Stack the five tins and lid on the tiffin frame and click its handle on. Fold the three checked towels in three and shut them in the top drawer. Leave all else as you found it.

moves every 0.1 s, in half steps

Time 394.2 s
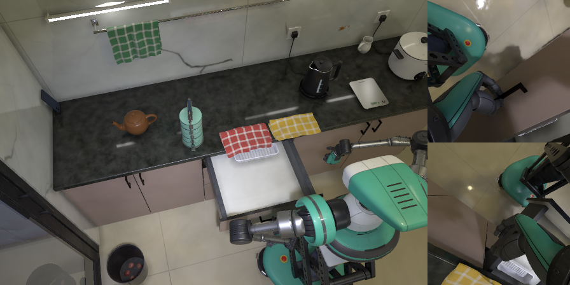C558 R658906482480562576515579440023t515528625i523565625m506566625r490540566l479539560e737829448 L579944398476524594494403523004t512460623i519442624m507442624r490457556l478458551e528855356

Li501519491m498515492
Lm500517490
Lm502520488
Li500520491m500518490
Lm498515492
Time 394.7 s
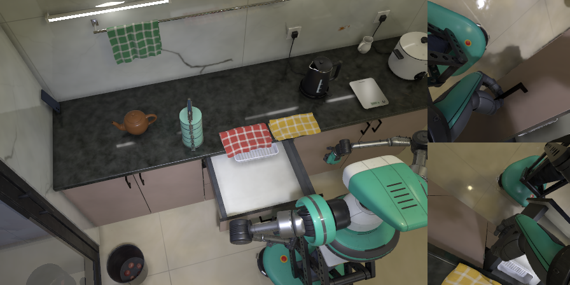C558 R658906482480562576515579440023t515528625i523565625m506566625r490540566l479539560e737829448 L579944398476524594493403523004t513461623i523442624m510442624r490457556l478458551e528855356

Li497521490m496513494
Lt500474488i494516493m497509496
Lt500492497i498505498m500503498
Lt501501500i502500500m502500499
Lt501501500i502499500m502499500
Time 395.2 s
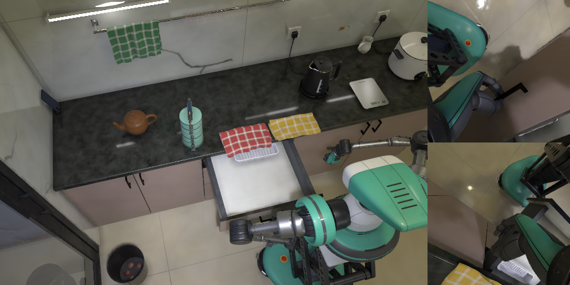C558 R658906482480562576515579440023t515528625i523565625m506566625r490540566l479539560e737829448 L579944398476524594493403523006t513462624i524441625m509440625r490457556l478458551e528855356

Lt501502500i501498500m502499500
Lt500502500i501498500m501498500
Lt501508500i501494500m500494500r500501502l500501501
Lt501513500i501488500m499490500r500502504l500501502
Lt501515500i499486500m497488500r500501503l501502505
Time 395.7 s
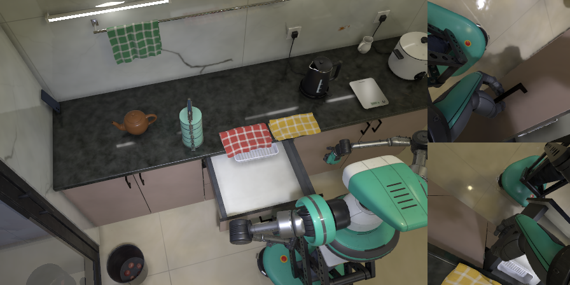C558 R657906482480562576515579440023t515528625i523565625m506566625r490540566l479539560e737829448 L579944398476524594494403523022t514471624i525433625m510433625r490458558l478459552e528855356

Li499491500m497492500r500501506l501501503
Li499498500m497496500l501501505
Lt501502501r500501505
Lr500500502l501501503
Lr500500502l500500501
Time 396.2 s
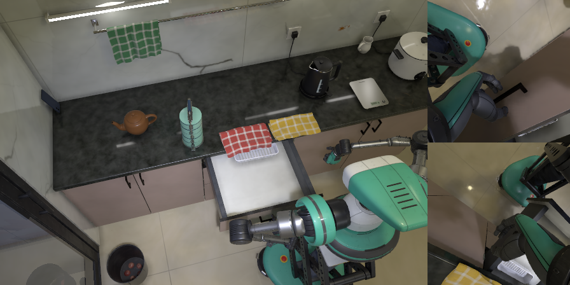C558 R658906482480562576515579440023t515528625i523565625m506566625r490540566l479539560e737829448 L579944398476524594494403523040t515481625i524426625m506425625r490460566l479460559e528855356

Ll500500501
Ll500500501
hold
Rt500497500i500503500m500503500 L501500497
R499500503t500491500i500509500m500509500 L507500487
Rt500492500m500508500 L510498477501500502500
R498502505 L511488469504502503500
R497502508 L507474469508504503500e498494474
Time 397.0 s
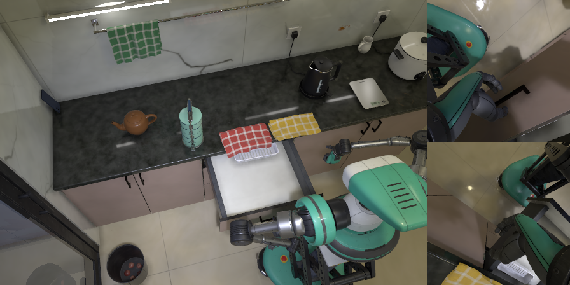C558 R657907482480562576515579440039t515520625i524574625m506574625r490540566l479539560e737829449 L580943394476523594495403522040t515481625i524426625m506425625r490460566l479461560e529856355

R496502513503500501500 L496452479514506502500e490474463
R495502516 L487432493521508505500
R495504516 L486426503525510505500
R495504516 L488432506530512505500
R495504516 L488442511534512505500e494470471
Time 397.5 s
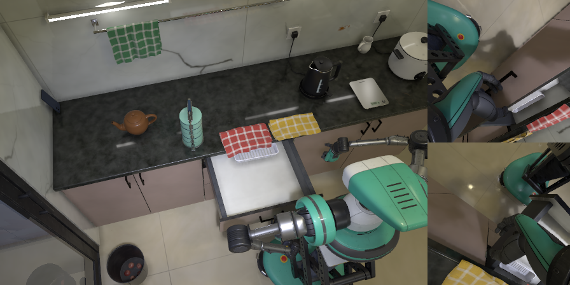C558 R656908486480561577515579441040t515520625i524574625m506574625r490540566l479539560e735830450 L578926392483504599499400504040t515481625i524426625m506425625r490460566l479461560e525847346

R495504516503500501500 L488450515534510505500
R496504518 L489454514533510503500
R497504515 L489454517533512503500
R495504516 L489452526531510504500
R495504516502500499500 L492456540527508504500
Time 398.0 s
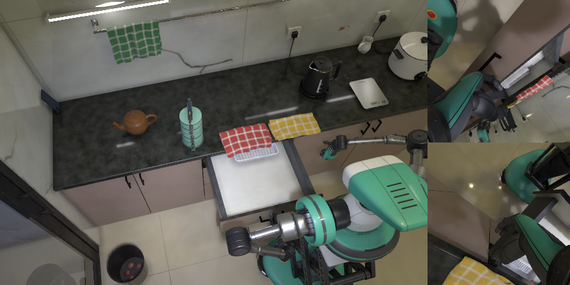C558 R655909491480560577515580442040t515520625i524574625m506574625r490540566l479539560e733831451 L576912397493474596501403474040t515481625i524426625m506425625r490460566l479461560e524841343

R496504518 L496470561511506503500
R496504518 L498484578496504500500
R495504516501500502500 L502490587488502499500
R495502516 L503492589484500499500
R495502516 L503494589484500499500
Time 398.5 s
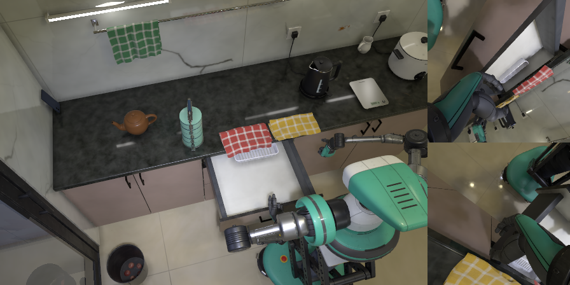C558 R653910495480559578515581443040t515520625i524574625m506574625r490540566l479539560e731831451 L575907418496476597501403476040t515481625i524426625m506425625r490460566l479461560e523839345

R495502516502500499500 L502494587484500499500
R495504516 L504494586484500499500
R495502516 L509494586481500499500
R495502516 L516496587478498498500e502518555
R495502516 L522496586476496497500e506522569
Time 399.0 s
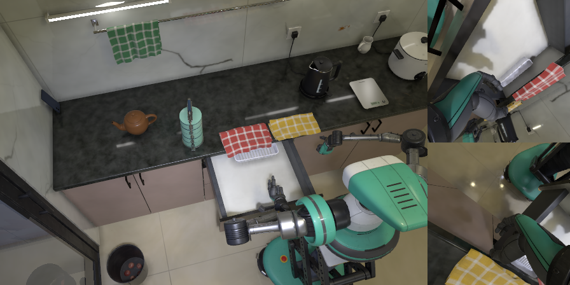C558 R652911500480559578515581443040t515520625i524574625m506574625r490540566l479539560e728832453 L577907441495491599500400491040t515481625i524426625m506425625r490460566l479461560e523842354

R493502517 L532500583474494498500e510526580
R493502517 L541502578471492497500
R495504516 L546502575469492496500
R495502516 L549502573469492496500
R495502516 L551504573469492496500
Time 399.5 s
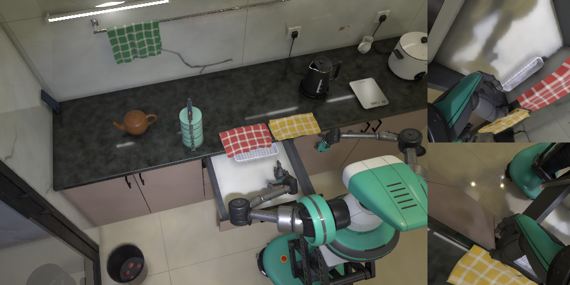C558 R650912505480559578515581443040t515520625i524574625m506574625r490540566l479539560e725833454 L587908463489516598498401516040t515481625i524426625m506425625r490460566l479461560e529849379

R493502517 L549504573468492494500
R493502517 L549504573468492494500
R495502516 L548504574469492496500
R495502516 L544504576470492495500
R495502516 L536506578472492494500
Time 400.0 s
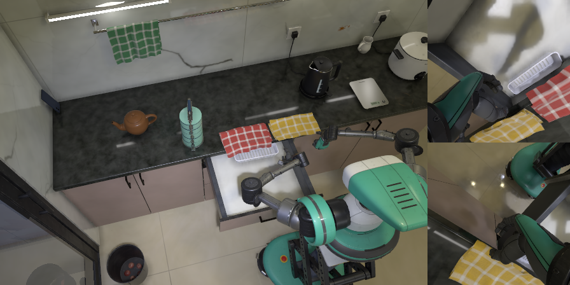C558 R649913509480559578515581443040t515520625i524574625m506574625r490540566l479539560e722834454 L600911483483543589492410543040t515481625i524426625m506425625r490460566l479461560e544851403

R494502514 L524508573478492496500
R495502512 L515508564482494496500
R496500509 L510508554487496496500
R497500508 L506506542490496498500
R498500505 L503504528495498498500
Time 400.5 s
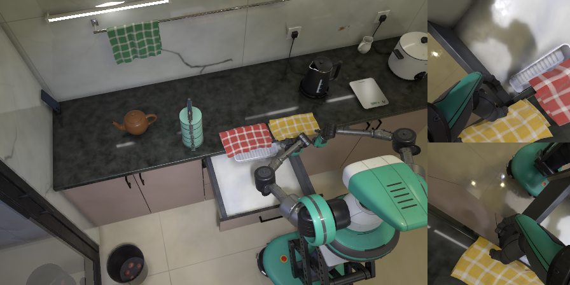C558 R647913512480559578515581443040t515520625i524574625m506574625r490540566l479539560e719834455 L604914499480558579486418556040t515481625i524426625m506425625r490460566l479461560e559851415

L502502517497498499500
hold
L498498501500500500500
L499498498
hold
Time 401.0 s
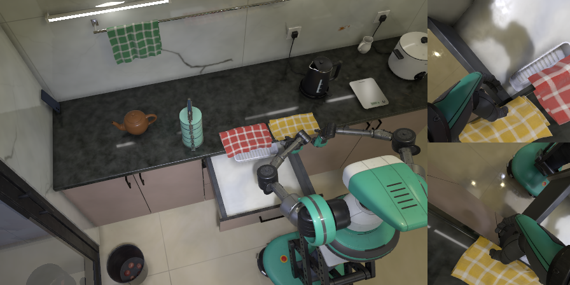C558 R647913513480559578515581443040t515520625i524574625m506574625r490540566l479539560e719834455 L604914501480559578486419557040t515481625i524426625m506425625r490460566l479461560e561850417

R499498503 L501500502
R499498507 L499500507
R496498513 L497498515
R493498522501500502500e487494505 L494496523
R493496526 L494494528
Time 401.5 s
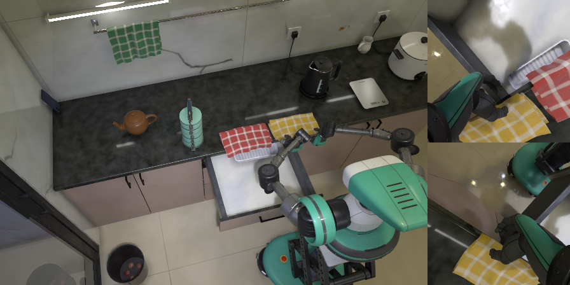C558 R646913516480559578515581443040t515520625i524574625m506574625r490540566l479539560e717834456 L603914504480559578486419557040t515481625i524426625m506425625r490460566l479461560e563850418

R493496526 L492494529
R491496523 L493494526
R496498518 L496496518
R497498511 L499498512
R498498505
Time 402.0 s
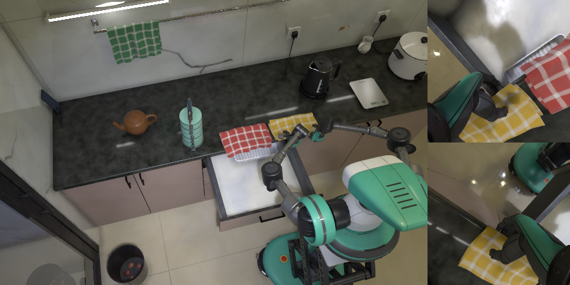C558 R645913521480559579515581443040t515520625i524574625m506574625r490540566l479539560e713834456 L602913510480559578486419557040t515481625i524426625m506425625r490460566l479461560e567849420

hold
hold
hold
L498500501
R501498502 L497500504
R499498503
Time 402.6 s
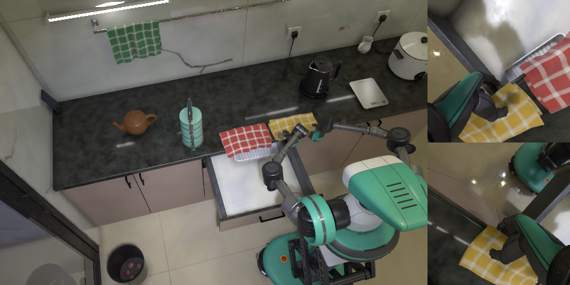C558 R645912522480558579515581443040t515520625i524574625m506574625r490540566l479539560e713834456 L602913511480559578486419557040t515481625i524426625m506425625r490460566l479461560e567849420

R497500504 L499498503
R497500504 L500498504
R500498500 L500500500
Lm500501501
hold
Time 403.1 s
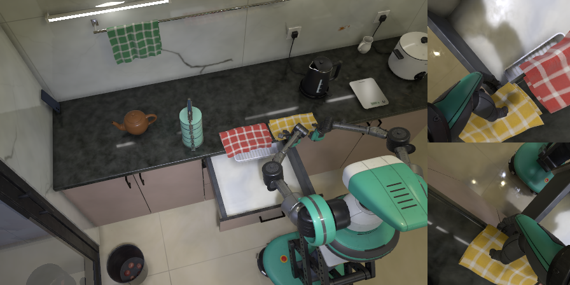C558 R645912522480559579515581443040t515520625i524574625m506574625r490540566l479539560e713834456 L602913511480559578486419557040t515481625i524426625m507425625r490460566l479461560e567849420

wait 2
Lm500501500
L500498500
hold
R500498500 L500496500
R500496500 L500494500m499501499
R502494499 L500494500
R502492499498500501500 L500492500
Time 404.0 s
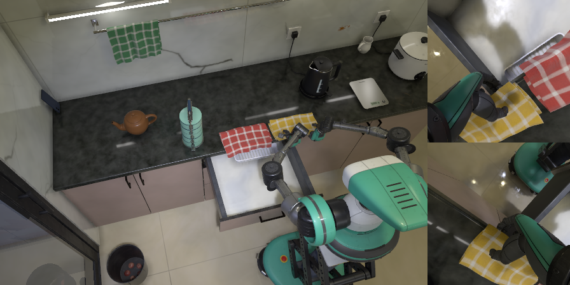C558 R645912522480558579515581443040t515520625i524574625m506575625r490540566l479539560e713834456 L602912511480559578486419557040t515481625i524426625m506426625r490460566l479461560e567849420

R500490500 L500490500
R500490500 L500488500m501500500
R500490500 L500488500
R500490500 L500488500
R499490503 L499488503
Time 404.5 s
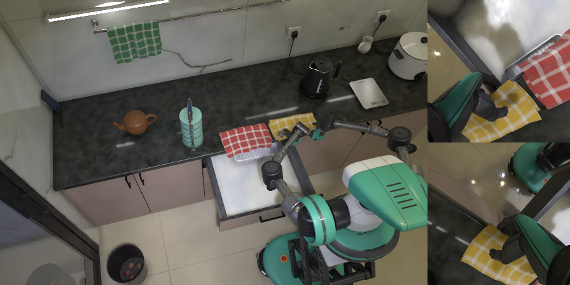C558 R645909522480559578514581443040t515520625i524574625m506575625r490540566l479539560e714833456 L602909511480559578486419557040t515481625i524426625m507426625r490460566l479461560e567848420

R498490505 L498490505
R498490505 L498492505
R497492506 L499492507
R497494508 L497494508
R497496508 L497496508
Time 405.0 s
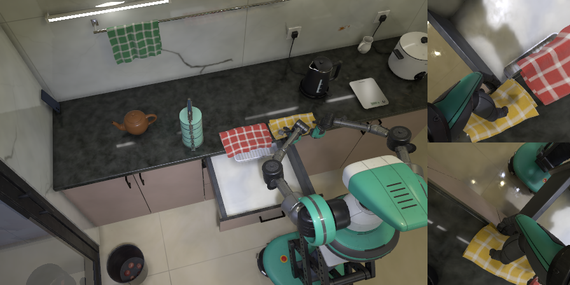C558 R644907524479559578514581443040t515520625i524574625m506575625r490540566l479539560e713833457 L601907513480559578486419557040t515481625i524426625m507426625r490460566l479461560e567847421

R499498507 L499498507
R498498505 L501498506
R500498504 L500498504
R499498503 L499498503
hold
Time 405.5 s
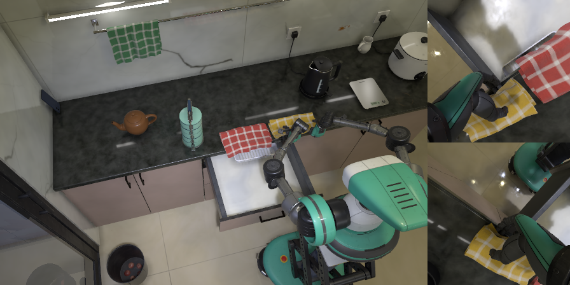C558 R644907525480559578514581443040t515520625i524574625m506575625r490540566l479539560e712833457 L601907514480559578486419557040t515481625i524426625m507426625r490460566l479461560e569846422

R498500501
hold
hold
hold
R501500497t500507500i500495500m500495500 Lt500494500i499504501m500504501
R502502495 L501502497
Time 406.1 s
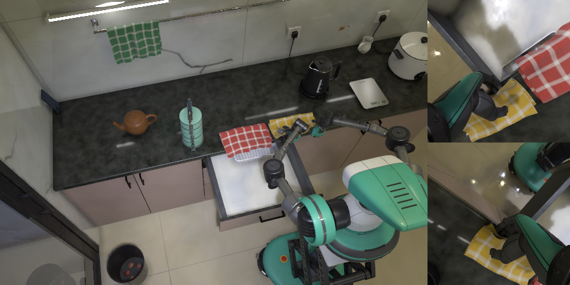C558 R644907525480559578514581443034t515523625i524572625m506572625r490540566l479539560e712833457 L601907514480559578486419557035t515478625i524428625m507428626r490460566l479461560e569846422

R502504495t500507500i500495500m500495500 L500506496t500494500i500504500m500505500
R502504495t500505500i500495500m500495500 L500506496t500495500i500506500m500506500
R502504495t500505500i500495500m500495500 L500504496t500495500i500506500m500506500
R502504495t500505500i500495500m500495500 L502504495t500495500i500505500m500506500
R502504495t500505500i500495500m500495500 L502504495t499495500i500506500m500506500
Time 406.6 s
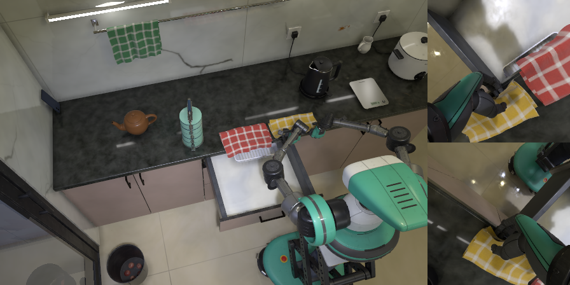C558 R644908524480559578514581443018t515531625i524564625m506564625r490540566l479539560e713833457 L601908513480559578486419557019t516470625i524436626m507437626r490460566l479461560e568847421

R502504495t500505500i500495500m500495500 L501504497t499495500i500506500m500506500
R502504495t500505500i500495500m500495500 L501504497t500495500i500506500m500506500
R502504495t500505500i500495500m500495500 L502504495499500498500t500494500i500506500m500506500
R502504495502500499500t500505500i500495500m500495500 L500504496t500494500i500506500m500506500
R502504495t500505500i500495500m500494500 L500504496t500494499i500506499m500506499
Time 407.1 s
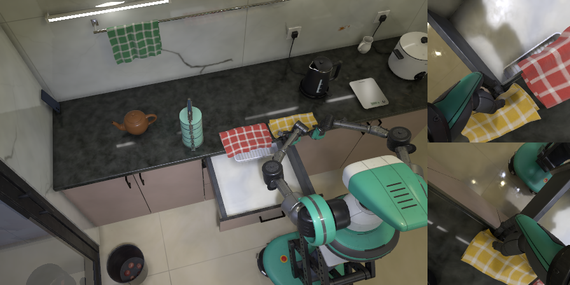C558 R645910522480559579515581443003t515539625i524556626m506556626r490540566l479539560e714834456 L601909512480559578485419557001t515462625i524446626m507446626r490460566l479461560e567848421

R500504496t500506500i500494500m500494500 L500504496t500494499i500507499m500507499
R500504496t500507499i500494499m500494499 L501504497t500493499i500506499m500507499
Ri500492499m500493499 Lt500496500i499506499
Rt500509497i499495498m499495497 Lt501490497m499506497
Rt501520492i497490496m499490494r500500497l500500498 Lt502478492i496510496m498511494r500500497l500500498
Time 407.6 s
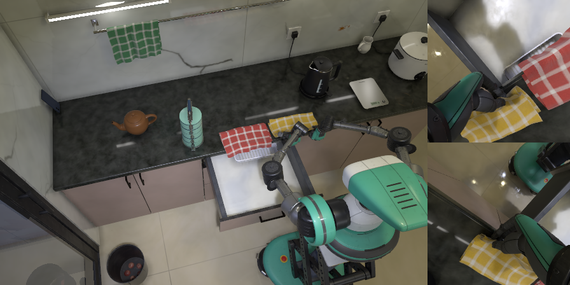C558 R645910522480558579515581443000t515538626i525553626m507553626r490540566l479539560e714834456 L601910512480559578485419557000t515463626i524450626m507449627r490460566l479461559e567848421

Rt503531487i495486494m498486492 Lt503468486i495514494m497516491l501500497
Rt504534484i495484493m498484491r500500497l501500497 Lt504466484i495515493m497517490r500500497
Rt504534485r500500497 Lr500500497l501499498
Rr500500497l501501498 Lr500500497l501500498
Rt504532485r500500497l500500498 Lr500500497l500500498
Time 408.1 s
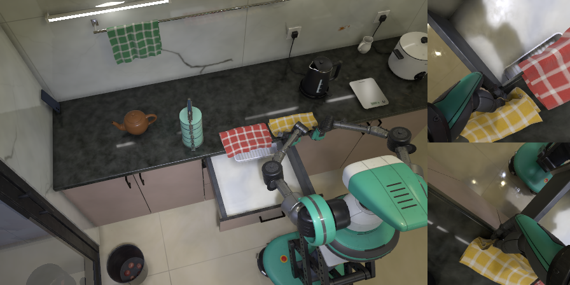C558 R645910522480558579515581443000t514541625i526551625m507553626r490540561l479540556e714834456 L601910512480559578485419557000t515462626i526453624m507450627r490460561l479460555e567848421

Rr500500497l500500498 Li494511495r500500497l500500498
Rl500500498 Ll500500498
Rr500501497l500501498 Li495513494r500499497l500499498
Rl500501498 Ll500499498
Rl500501498
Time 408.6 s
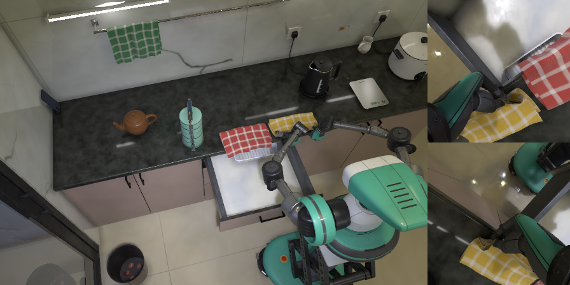C558 R645910522480558579515581443000t514541625i526551625m507553626r491541557l479541552e714834456 L601910512480559578485419557000t513463626i525454624m507450627r490459557l478459552e567848421

Rr499501499 Li494510495r500499499l500499499
Rr499501499l500501499
R501498497 L501498497r500498499
R501494497r500501499 L501494497503498501500
R502486499 L499486498
R502478499503500501500 L499478498503500501500
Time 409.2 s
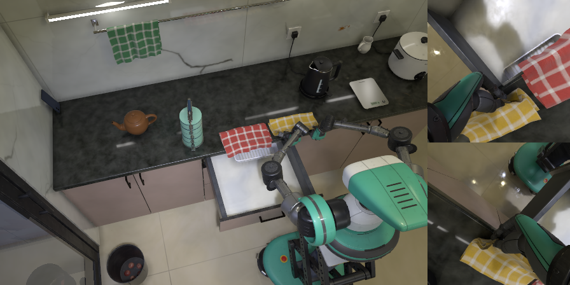C558 R645908521480558579515581444000t514541625i526551625m507553626r490542556l478542551e714833456 L601908511479558579485419556000t513463626i525454624m507450627r490457556l478458551e567848420

R501472497504500500500 L501472497504500500500r499500500
R501468497504500500500 L502468495505500502500
R501464497504500500500 L502464495
R501464497504500503500 L500464496504500503500
R501466497504500503500 L501466497505500502500
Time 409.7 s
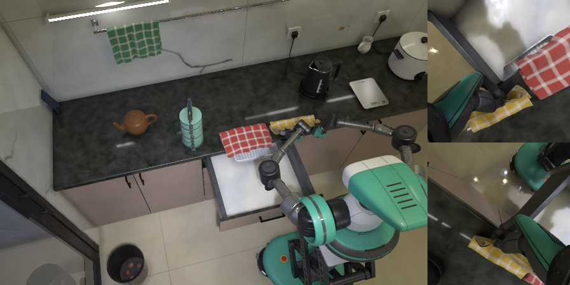C558 R645899521479555581513584447000t514541625i526551625m507553626r490543556l478542551e718830456 L602899510479555581486416553000t513463626i525454624m507450627r490457556l478458551e563845420

R503472496e509482500 L501472497
R501480497503500501500 L499478498503500501500
R500486500 L499486498
R500490500502500499500
L500496500
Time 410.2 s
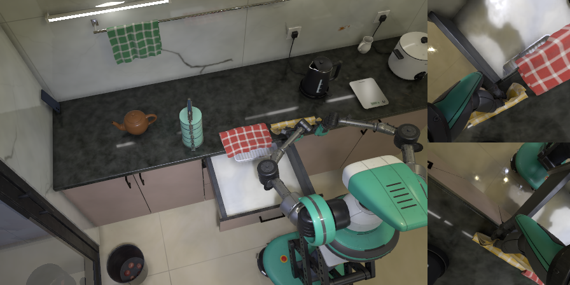C558 R645895521479553582514585449000t514541625i526551625m507553626r490543556l478542551e719827456 L602895510479553582487415551000t513463626i525454624m507450627r490457556l478458551e562844420

hold
hold
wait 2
R501492497 L501492497503500501500
R500484496503502501500 L501484493504500500500
R499472494505502502500 L500472491505500502500
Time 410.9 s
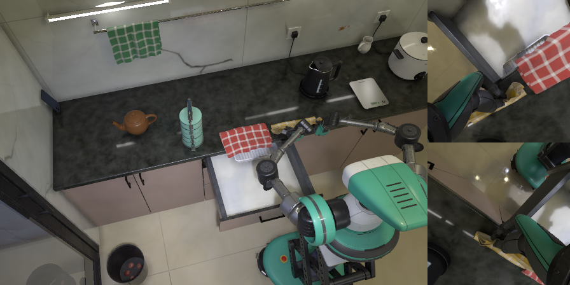C558 R645893520479552583513585450000t514541625i526551625m507553626r490543556l478542551e720826456 L602893509479551583487414550000t513463626i525454624m507450627r490457556l478458551e561843419

R499464489508500503500 L499464489505500502500
R498454483508500503500 L497454481508500503500
R496452475508500503500 L497452472510500502500e468480485
R491458462508500503500 L490458460510500502500
R488472450507500501500 L488470450508500503500
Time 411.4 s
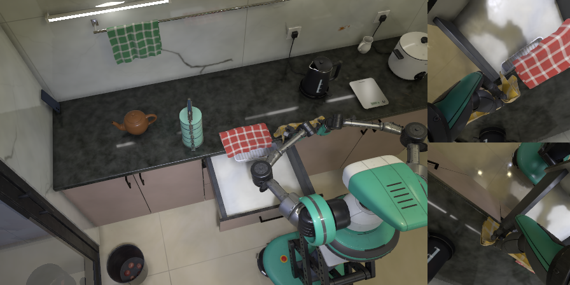C558 R644882513478545586511589456000t514541625i526551625m507553626r490543556l478542551e724822454 L600882502478544587489410543000t513463626i525454624m507450627r490457556l478458551e553839416

R486482447504500500500 L486484447
R486490451504500500500 L486490451503500501500
R489494461 L489494461
R491496469 L491496469
R493498479 L493498479
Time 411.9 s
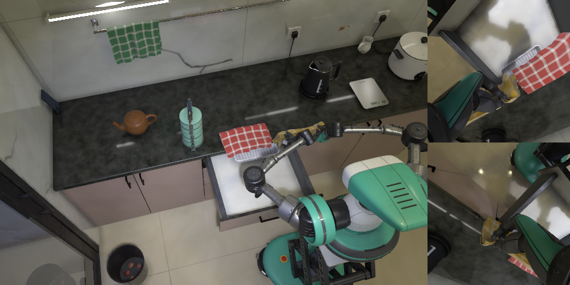C558 R641879502478543588511590458000t514541625i526551625m507553626r490543556l478542551e725821454 L597879491478542588489409541000t513463626i525454624m507450627r490457556l478458551e545839409

R497498486501500502500 L495498487
R499498494 L499498494
hold
R500500500
hold
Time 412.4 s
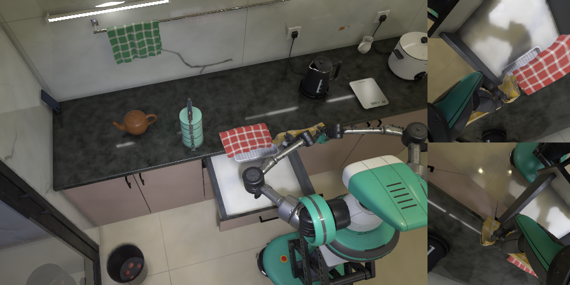C558 R641879501478542588510591459000t514541625i526550625m507553626r490543556l478542551e725821454 L597879490478543588489410541000t513463626i525454624m507450627r490457556l478458551e544839408

L500498500503500501500
hold
R499500498
hold
hold
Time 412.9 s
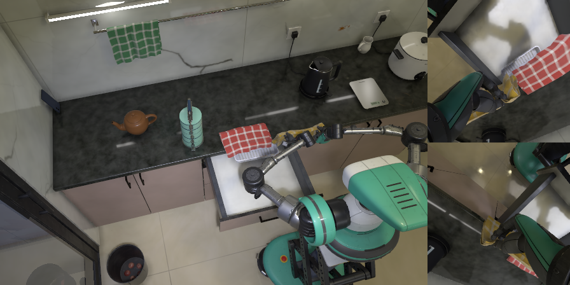C558 R640879501478542588510591459000t514541625i526550625m507553626r490543556l478542551e725821454 L597879490477541588490409540000t513463626i525454624m507450627r490457556l478458551e544839408

hold
hold
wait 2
B500505500
B499514500
L495500498 B499525500
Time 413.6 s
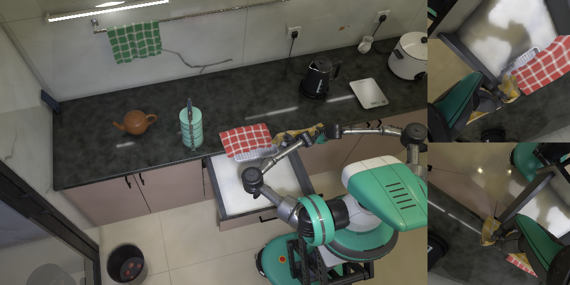C558 R638879500477542588509591459000t514541625i526550625m507553626r490543556l478542551e723821453 L595879489477542588490409540000t513463626i525454624m507450627r490457556l478458551e541839408

B499534500
R489498497501500497500 B499543500
B498549499
B498554499
B498556500
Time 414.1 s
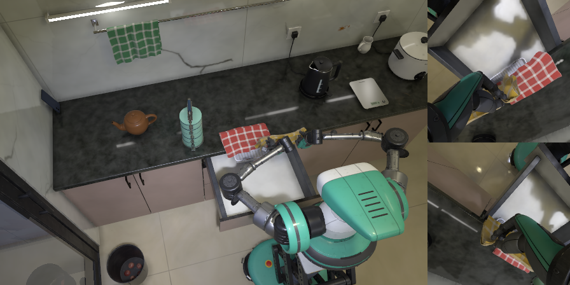C558 R613879493478542588510591459000t514541625i526550625m507553626r490543556l478542551e700821447 L569879482478541588490409540000t513463626i525454624m507450627r490457556l478458551e519839401

B498556500
B498554499
B498550499
B498543500
B499534500
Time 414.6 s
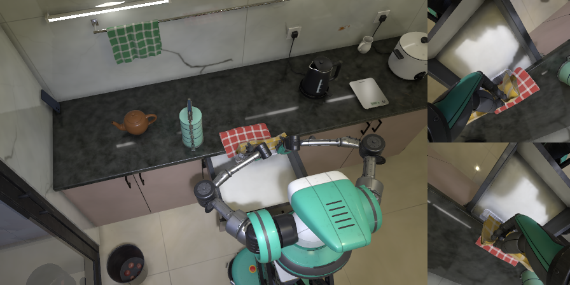C558 R587879485478542588511591459000t514541625i526550625m507553626r490543556l478542551e674821439 L544879474478541588490409540000t513463626i525454624m507450627r490457556l478458551e493839393

B499525500
B500514500
R507500501
hold
hold
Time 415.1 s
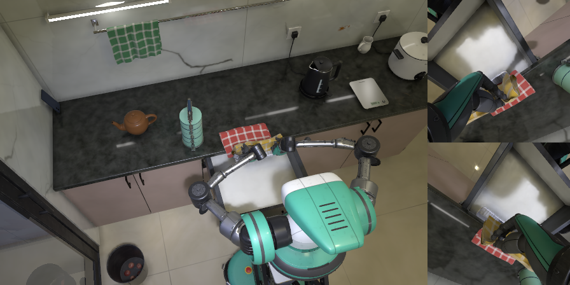C558 R583879484478542588510591459000t514541625i526550625m507553626r490543556l478542551e667821437 L540879473478542588490409540000t513463626i525454624m507450627r490457556l478458551e486839391

hold
hold
hold
hold
hold
